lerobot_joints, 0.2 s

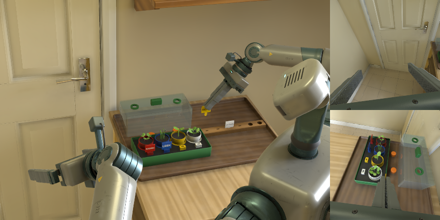R joints 86 84 -92 100 -63 55 -49, 575 -474 151, 38 51 -77, 80 -59 0, 2. L joints 17 103 19 144 84 -60 -130, 483 344 442, 82 -18 -54, -25 -97 -6, 128. Torso joints 719. Base. Camera -250 1006 1248, 47 -69 -56, -81 -59 5
{"right_j1.pos": 86.2, "right_j2.pos": 84.4, "right_j3.pos": -92.3, "right_j4.pos": 99.9, "right_j5.pos": -63.1, "right_j6.pos": 54.7, "right_j7.pos": -48.5, "right_grip.pos": 1, "left_j1.pos": 17.2, "left_j2.pos": 103.2, "left_j3.pos": 18.7, "left_j4.pos": 143.9, "left_j5.pos": 83.5, "left_j6.pos": -59.7, "left_j7.pos": -130.3, "left_grip.pos": 100, "t1.pos": 719.0, "forward.pos": 0.0, "left.pos": 0.0, "turn_left.pos": 0.0}

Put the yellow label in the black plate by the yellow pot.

{"right_j1.pos": 86.6, "right_j2.pos": 82.7, "right_j3.pos": -91.6, "right_j4.pos": 108.1, "right_j5.pos": -69.1, "right_j6.pos": 51.2, "right_j7.pos": -36.9, "right_grip.pos": 2, "left_j1.pos": 17.1, "left_j2.pos": 103.2, "left_j3.pos": 18.6, "left_j4.pos": 143.9, "left_j5.pos": 83.4, "left_j6.pos": -59.7, "left_j7.pos": -130.3, "left_grip.pos": 100, "t1.pos": 719.4, "forward.pos": 0.0, "left.pos": 0.0, "turn_left.pos": 0.0}
